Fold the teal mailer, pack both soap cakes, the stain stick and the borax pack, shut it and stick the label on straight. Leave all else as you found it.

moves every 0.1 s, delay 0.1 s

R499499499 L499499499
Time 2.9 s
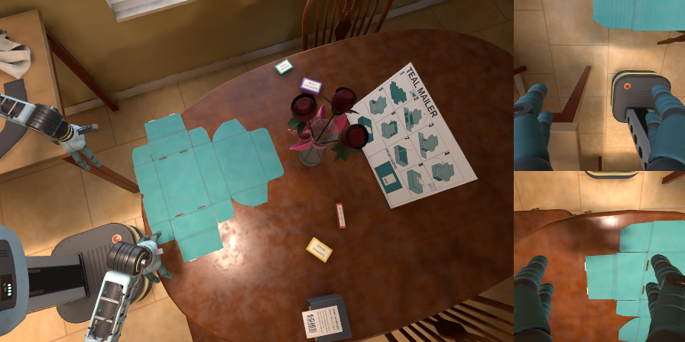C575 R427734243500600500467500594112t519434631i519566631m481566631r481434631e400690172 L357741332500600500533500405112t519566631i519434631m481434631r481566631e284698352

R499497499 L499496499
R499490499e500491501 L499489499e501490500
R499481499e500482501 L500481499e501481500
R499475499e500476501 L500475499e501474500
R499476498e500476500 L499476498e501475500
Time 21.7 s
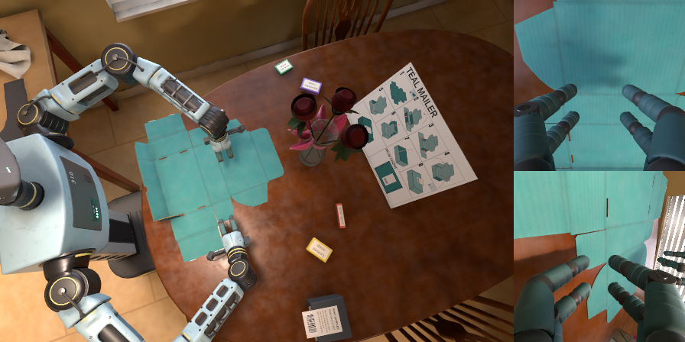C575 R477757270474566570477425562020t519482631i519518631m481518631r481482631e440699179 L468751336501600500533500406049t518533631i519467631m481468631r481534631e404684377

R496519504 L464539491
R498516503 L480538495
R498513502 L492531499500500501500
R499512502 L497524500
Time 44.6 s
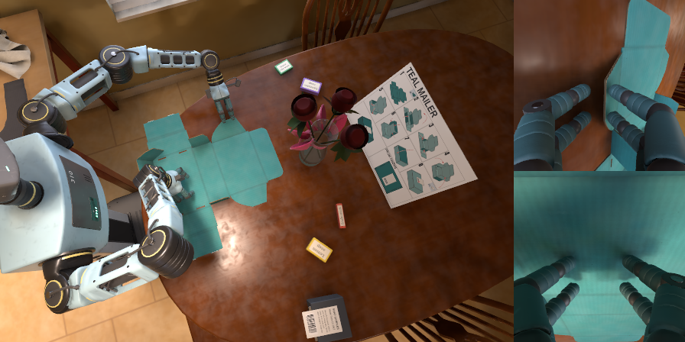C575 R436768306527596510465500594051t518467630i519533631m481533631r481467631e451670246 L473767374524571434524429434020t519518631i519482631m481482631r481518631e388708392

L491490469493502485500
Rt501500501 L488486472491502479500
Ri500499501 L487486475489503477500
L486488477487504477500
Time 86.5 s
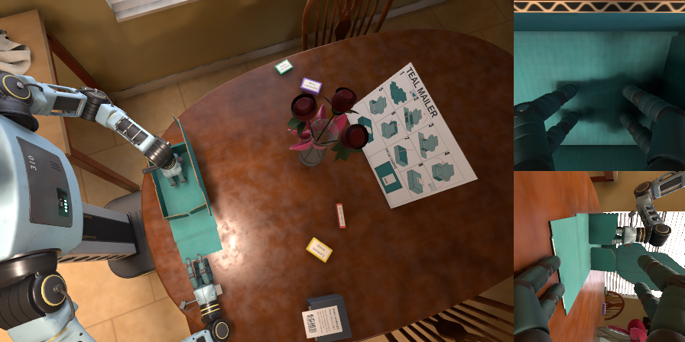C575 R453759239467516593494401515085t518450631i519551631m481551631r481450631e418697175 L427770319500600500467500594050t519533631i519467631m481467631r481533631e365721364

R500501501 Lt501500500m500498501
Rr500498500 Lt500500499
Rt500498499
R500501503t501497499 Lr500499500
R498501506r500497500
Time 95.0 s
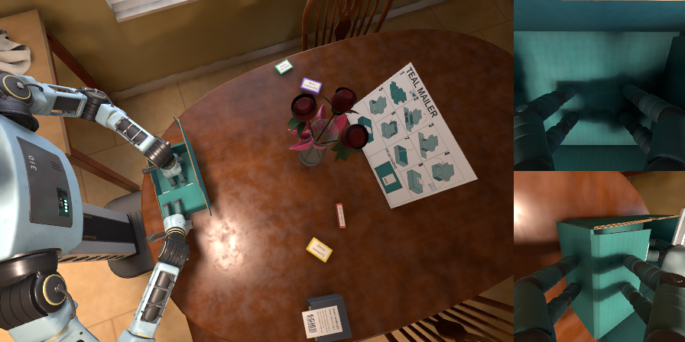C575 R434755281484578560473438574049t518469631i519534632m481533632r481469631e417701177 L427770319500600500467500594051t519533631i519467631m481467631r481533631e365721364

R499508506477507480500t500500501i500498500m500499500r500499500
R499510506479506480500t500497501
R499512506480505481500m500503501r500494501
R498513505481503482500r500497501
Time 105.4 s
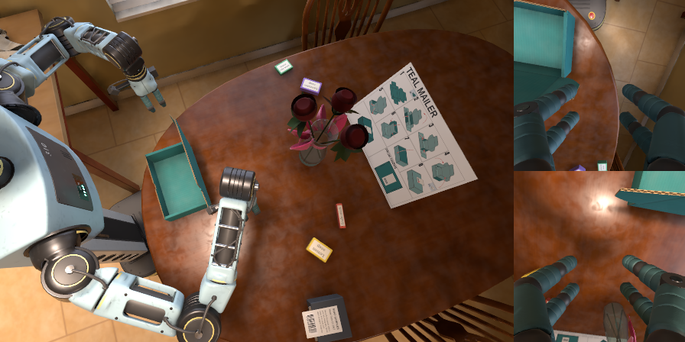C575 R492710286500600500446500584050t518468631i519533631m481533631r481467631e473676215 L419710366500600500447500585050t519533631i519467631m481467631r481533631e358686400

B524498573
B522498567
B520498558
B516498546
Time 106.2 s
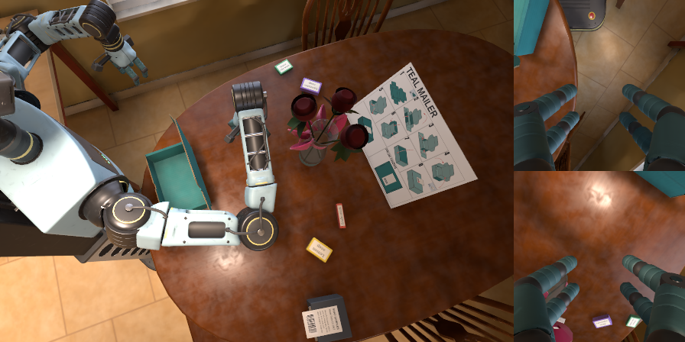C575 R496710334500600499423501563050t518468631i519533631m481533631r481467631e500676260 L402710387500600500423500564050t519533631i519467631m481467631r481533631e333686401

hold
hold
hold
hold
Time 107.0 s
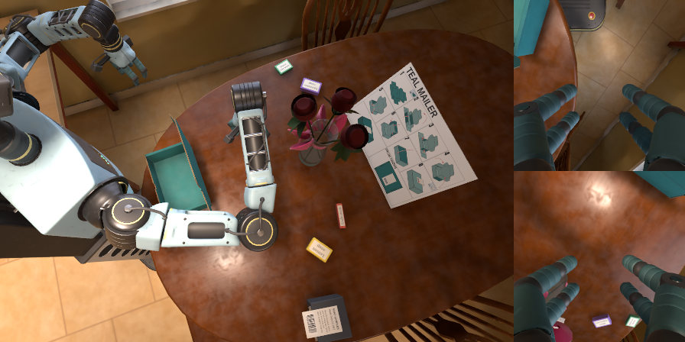C575 R496710333500600500423501563050t518468631i519533631m481533631r481467631e500676260 L401709386500600500423500564050t519533631i519467631m481467631r481533631e333686400

hold
R499504499e500505501 L499504499e501504500
R499510499e500511501 L499510499e501511500
R499519499e500520501 L499519499e500520500
R499526500e500525501 L499527500e500526500
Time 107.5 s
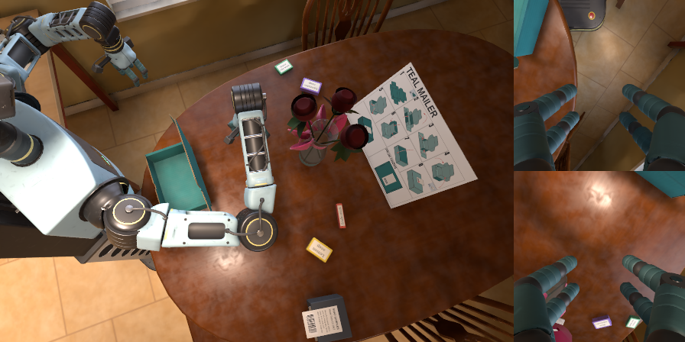C575 R496712333500600500423501563050t518468631i519533631m481533631r481467631e500677260 L401712386500600500423500564050t519533631i519467631m481467631r481533631e333687400

R499533500e500530500 L499534500e499530499
R499534499e500531500 L499534500e499531499
R499531499e500531500 L499531499e500530500
R499529499e500530501 L499529499e501529500
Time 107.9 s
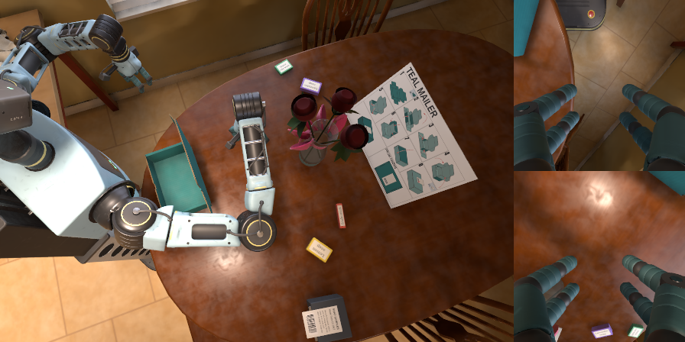C575 R496723333500600499423501564050t518468631i519533631m481533631r481467631e500686260 L401722387500600500423500564050t519533631i519467631m481467631r481533631e332696400

R499528499e500530501 L499528499e501529500
R499528499e500529501 L499529499e501529500
R500528500e500529501 L499529499e501529500
R500528500e500529501 L499529499e501529500
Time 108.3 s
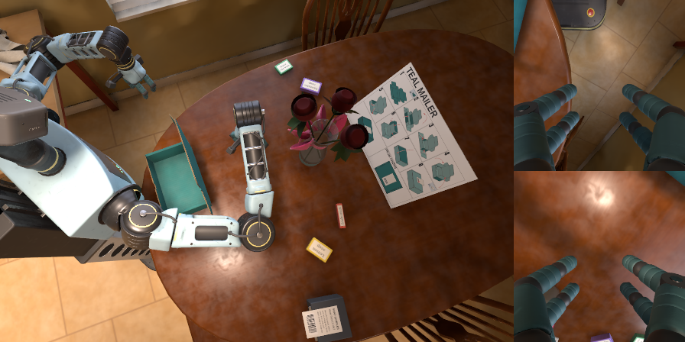C575 R496732333500600500423501563050t518468631i519533631m481533631r481467631e500696259 L401732386500600500423500564050t519533631i519467631m481467631r481533631e332706400

R499527500e500529502 L499527499e501529500
R499523499e500527502 L500522499e503527501
R499515499e500521502 L500515499e504520501
hold
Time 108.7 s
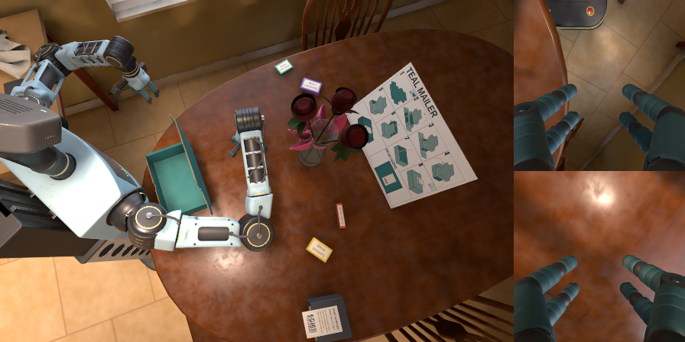C575 R496741333500600500423501564050t518468631i519533631m481533631r481467631e500706260 L401741386500600500423500564050t519533631i519467631m481467631r481533631e332715400

L499502500
hold
hold
R498493473501510500500t500502500i500497500m500497500r500503500e501485471
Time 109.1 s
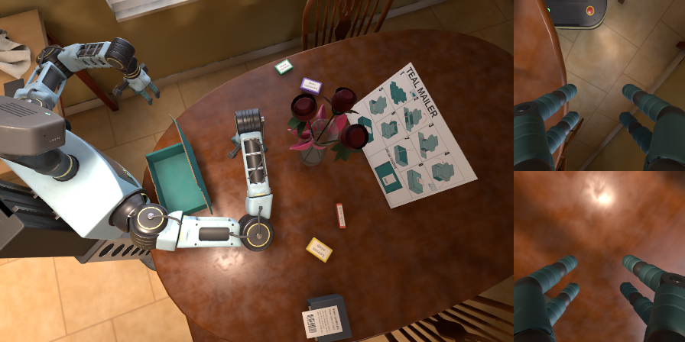C575 R496742333500600500423501563050t518468631i519533631m481533631r481467631e500709260 L401742386500600500423500564050t519533631i519467631m481467631r481533631e333718400

R496485447502519499500t500507499i500490499m500490499r500510499e497475443
R495478425502527499500t500503499i500496499m500495499r500504499
R493476418503529500500t500499500i500501500m500501500r500499500
R493476417502530500500
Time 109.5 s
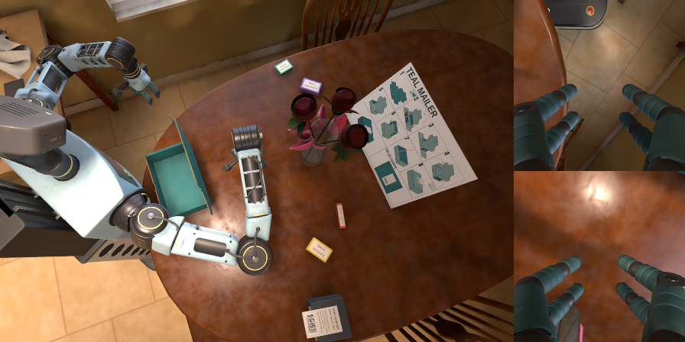C575 R495737317502600502437499578040t518472630i519528630m481527631r481473630e499702245 L401742386500600500423500564050t519533631i519467631m481467631r481533631e333718400

R494476419502530500500i500503501
R500474420501530500500m500501500
R505472421501530500500e424456433
R507470419502530500500e416469444
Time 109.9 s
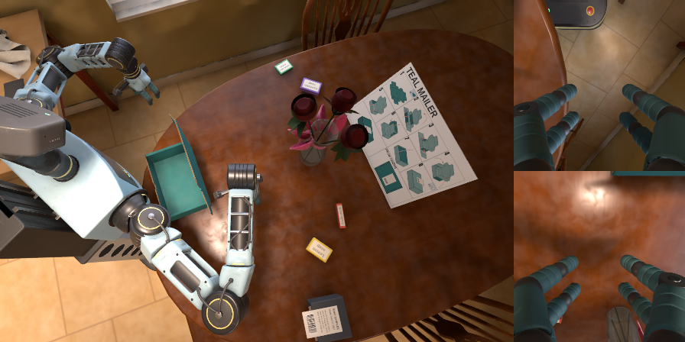C575 R494729290504600504467497594046t518469631i519531631m481531631r481469631e483685216 L401742386500600500423500564050t519533631i519467631m481467631r481533631e333718400

R505470417502531500500
R499473415502531500500
R494478417502532500500e415506474
R501488433502535500500e441514484
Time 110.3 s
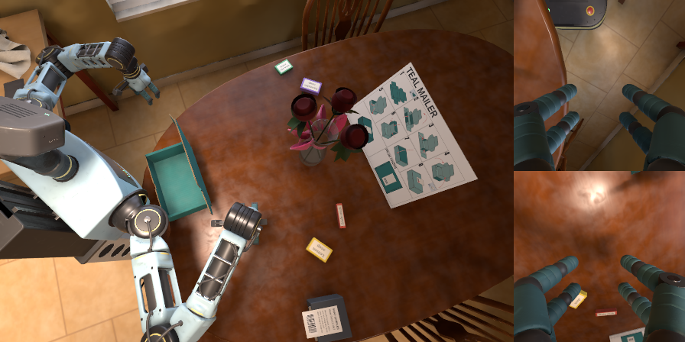C575 R496720263506600506501494600046t518469631i519531631m481531631r481469631e454677198 L401742386500600500423500564050t519533631i519467631m481467631r481533631e333718400

R516499455503537500500e473509494
R539509483502536500500e514497503
R559515506502534499500e544491510
R571519521502532499500e563489518
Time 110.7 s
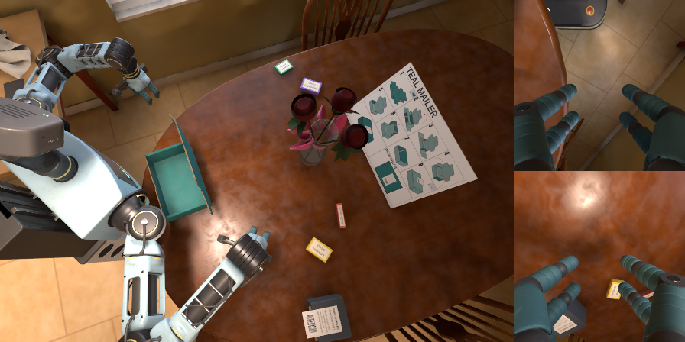C575 R503720249508599507541490591046t518469631i519531631m481531631r481469631e441679195 L401742386500600500423500564050t519533631i519467631m481467631r481533631e333718400

R576520528502531498500e568492524
R576521530502531498500e570503530
R576520530503531497500
R575521530503531497500
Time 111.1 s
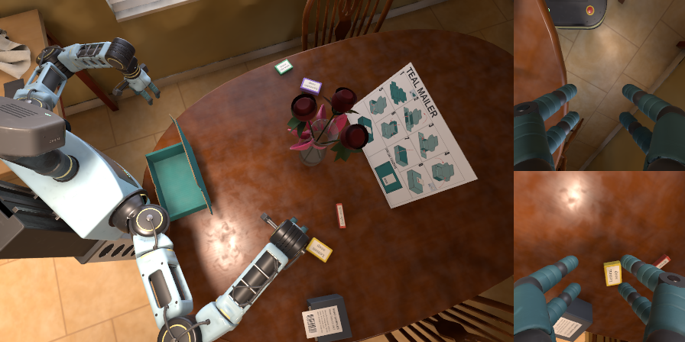C575 R528726258510599505570489571046t518469631i519531631m481531631r481469631e463677202 L402742386500600500423500564050t519533631i519467631m481467631r481533631e333718400

R576520530503530497500
R576520531503530497500
R575521530503530497500
R574525530503530497500
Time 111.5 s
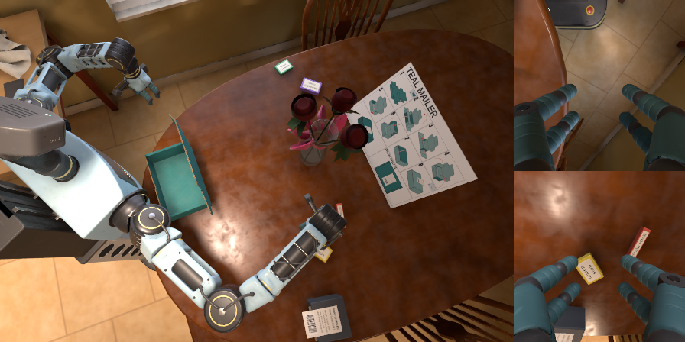C575 R554733268513599505589486543046t518469631i519531631m481531631r481469631e484686216 L402742386500600500423500564050t519533631i519467631m481467631r481533631e333718400

R569531529502529498500
R554546524501523498500
R537559518500517498500
R520560509
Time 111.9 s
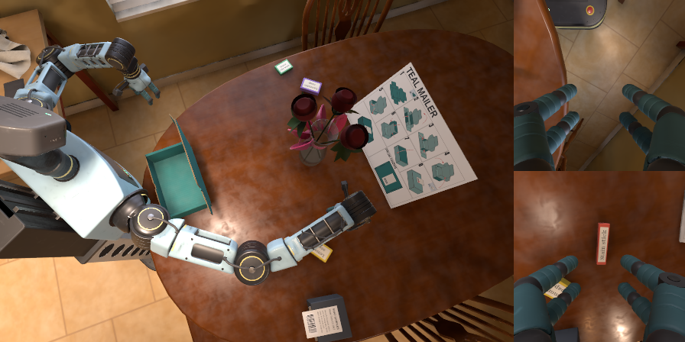C575 R575744277514599503598485514046t518469631i519531631m481531631r481469631e498699240 L402742386500600500423500564050t519533631i519467631m481467631r481533631e333718400

R509551503
R502532500
hold
hold
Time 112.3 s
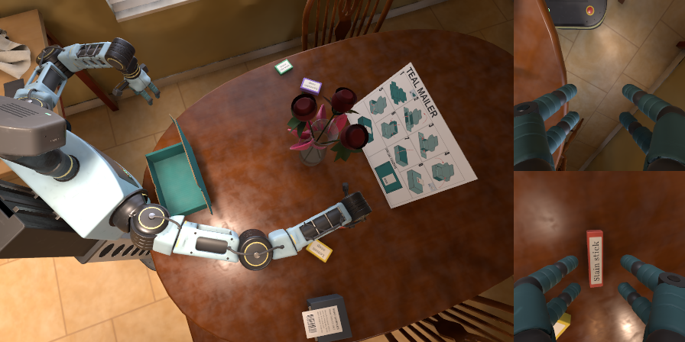C575 R579760278516599502598484508046t518469631i519531631m481531631r481469631e499705248 L402742386500600500423500564050t519533631i519467631m481467631r481533631e333718400

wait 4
R498498500
hold
hold
hold
R499513501500501500500t500506500i500494500m500494500r500506500
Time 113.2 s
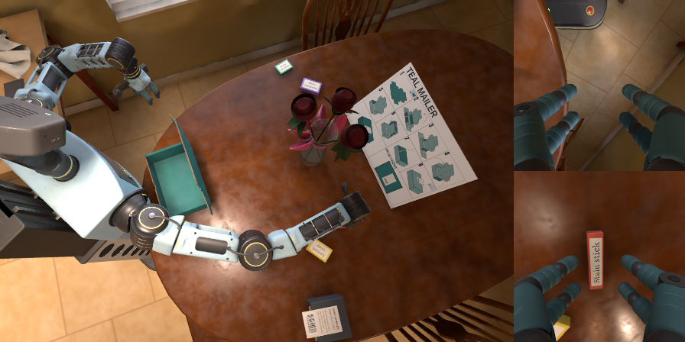C575 R579761278517599502598483508046t518469631i519531631m481531631r481469631e499705248 L402742386500600500423500564050t519533631i519467631m481467631r481533631e333718400

R499525501t500512500i500488500m500488500r500512500
R499527501t500512500i500488500m500488500
R500519500t500512500i500487500m500488500r500512500
R499509500t500502499i500497499m500497499r500502499
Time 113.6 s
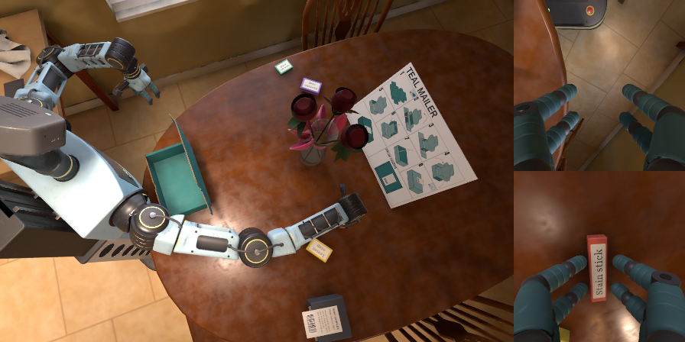C575 R579768278516599502598484507025t518480631i519521631m481521631r481479631e499707250 L402742386500600500423500564050t519533631i519467631m481467631r481533631e333718400

Rt500505499i500492498m500492498r500508498
Rt500507497i500488495m500488496r500511496
Rt500508497i500486495m500487495r500512496
Rm500488496
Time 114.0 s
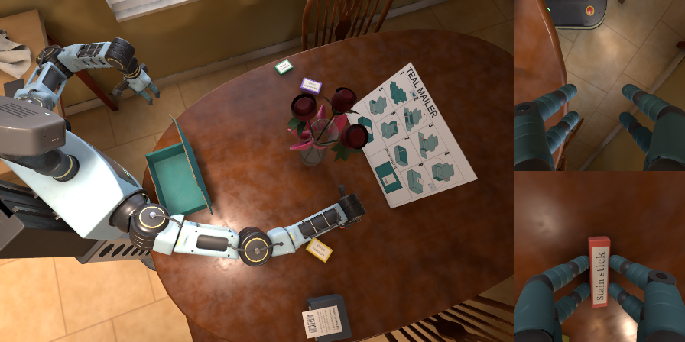C575 R579769278516599502598483507018t518483630i519517631m481517631r481483630e499708251 L401742386500600500423500564050t519533631i519467631m481467631r481533631e333718400

Ri500488496
Rm500489496
R499497500
R499491500
R499481500
R498462500
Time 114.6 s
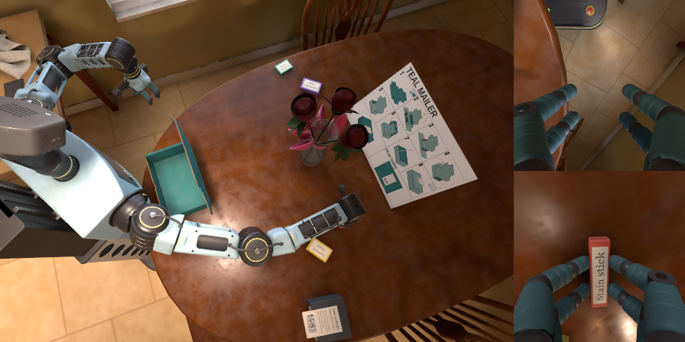C575 R580769279516599502598483507018t518483630i519517631m481517630r481483630e499708250 L402742386500600500423500564050t519533631i519467631m481467631r481533631e333718400

R498444499e503479494
R497432495500497501500
R494431488500493502500
R489441475499484503500
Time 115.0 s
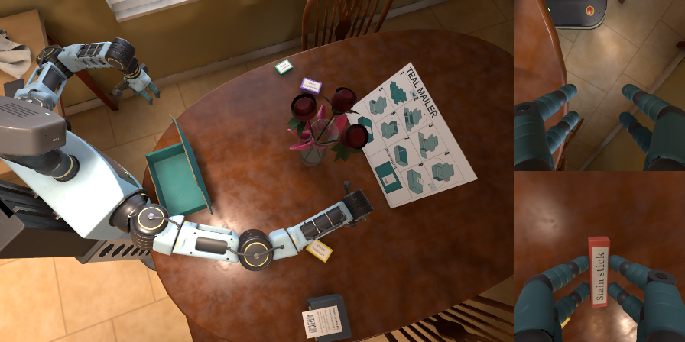C575 R580753278517599502598483508018t518483630i519517631m481517630r481483630e499703248 L402742386500600500423500564050t519533631i519467631m481467631r481533631e333718400

R484454462498476504500
R480470451496469505500
R478482447496466506500
R477491445496464506500
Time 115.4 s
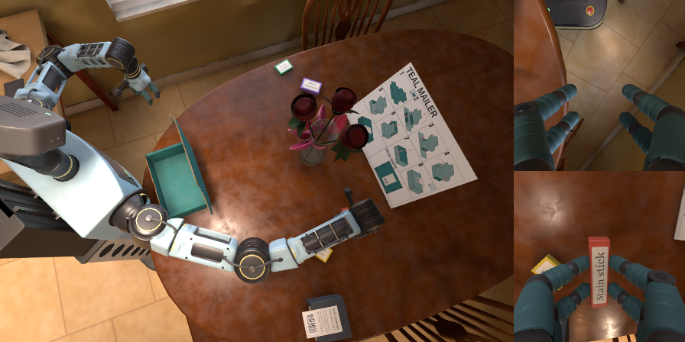C575 R575737268512599503594487531018t518483630i519517631m481517630r481483630e498697240 L402742386500600500423500564050t519533631i519467631m481467631r481533631e333718400

R477494445496464507500
R477496445496464507500
R478496448496466507500
R484497463497476505500
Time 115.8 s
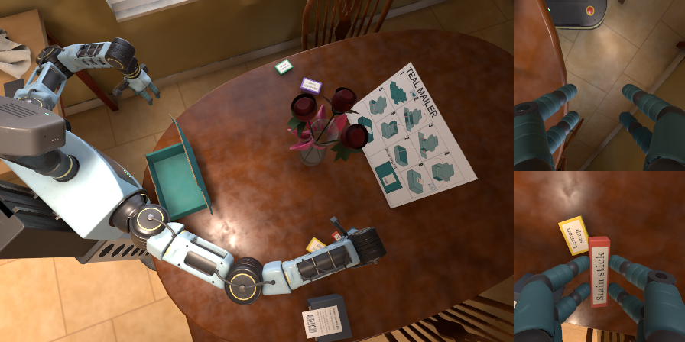C575 R568734250504600502575496566018t518483630i519517631m481517630r481483630e493693229 L402742386500600500423500564050t519533631i519467631m481467631r481533631e333718400

hold
R496498494
R498499499500499500500
hold
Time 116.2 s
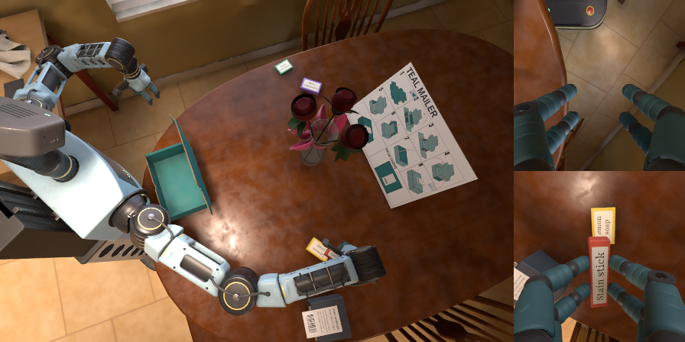C575 R565734240500600500559500581018t518483630i519517631m481517630r481483630e491691225 L401742386500600500423500564050t519533631i519467631m481467631r481533631e333718400

hold
hold
R492515508
R486531516500499500500
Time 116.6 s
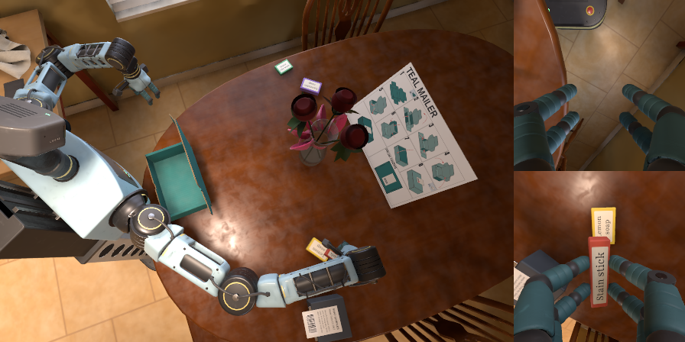C575 R565734240500600500559500581018t518483630i519517631m481517630r481483630e491691225 L402742386500600500423500564050t519533631i519467631m481467631r481533631e333718400

R481545521
R480550520500499500500
R484554515
R490554509
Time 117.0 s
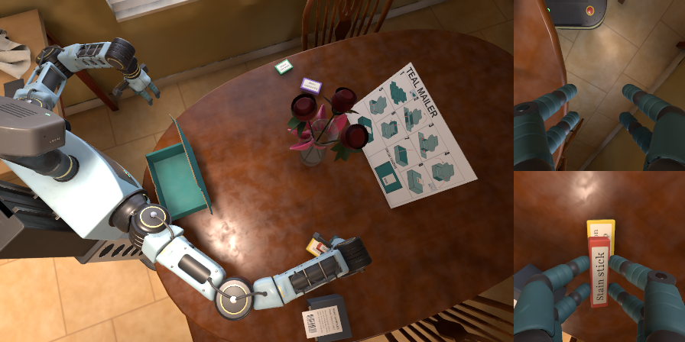C575 R560746246500600500558500581018t518483630i519517631m481517630r481483630e488690221 L401742386500600500423500564050t519533631i519467631m481467631r481533631e333718400

R495546504
R497534501
R498519500
hold
